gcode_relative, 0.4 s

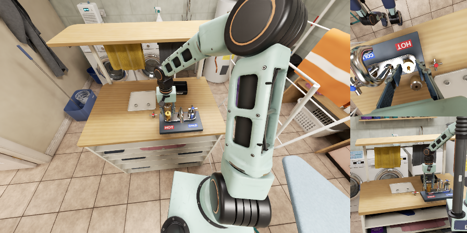R 427 254 90, 0 0 -100, -22 98 0, 45. Camera -6 146 646, 60 9 -80, 15 -99 0

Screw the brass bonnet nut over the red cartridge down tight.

G91 G1 X-0.3 Y-0.4 Z0.4 A0.4 B0.0 C18.9 S0.0
